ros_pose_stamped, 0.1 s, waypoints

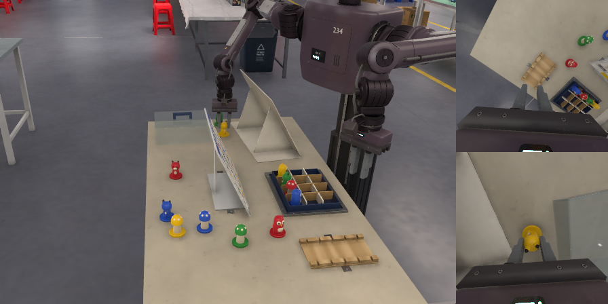R 164 -501 49, 0 0 -100, 82 -58 0, 31. L 437 381 312, 0 0 -100, 5 -100 0, 20. Base. Camera 1290 903 840, -56 -69 -46, -78 62 3
right_pose: {position: {x: 0.1642, y: -0.5013, z: 0.0493}, orientation: {x: 0.887, y: 0.461, z: 0.000, w: 0.002}}
right_gripper: {position: 0.0311}
left_pose: {position: {x: 0.4370, y: 0.3813, z: 0.3122}, orientation: {x: 1.000, y: 0.025, z: -0.002, w: 0.002}}
left_gripper: {position: 0.0202}
base: {forward: 0.0000, left: 0.0000, turn_left: 0.000}

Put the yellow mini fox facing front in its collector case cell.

right_pose: {position: {x: 0.1648, y: -0.4999, z: 0.0626}, orientation: {x: 0.887, y: 0.461, z: -0.002, w: -0.002}}
right_gripper: {position: 0.0213}
left_pose: {position: {x: 0.4365, y: 0.3815, z: 0.3125}, orientation: {x: 1.000, y: 0.025, z: 0.002, w: -0.001}}
base: {forward: -0.0002, left: 0.0002, turn_left: 0.000}
